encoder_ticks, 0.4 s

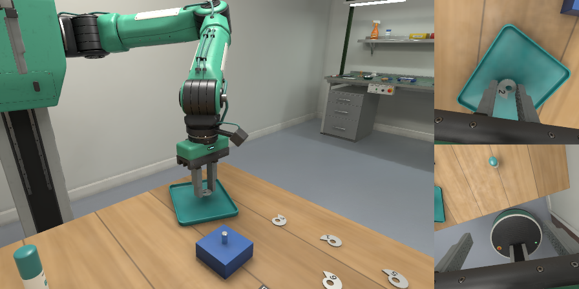R joints 106 16 -87 87 -75 98 -107, 578 5 316, 0 0 -100, 0 -100 0, 110. L joints 101 50 -124 94 95 -64 50, 610 349 34, 1 1 -100, 17 -99 -1, 29. Torso joints 623. Camera 1067 82 346, -78 51 -36, 55 83 0
3252,2228,1059,3038,1193,3163,827,110,3200,2618,635,3116,3131,1317,2620,29,623

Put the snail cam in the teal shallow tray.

3252,2228,1059,3038,1193,3163,827,110,3192,2616,636,3112,3127,1323,2620,0,623
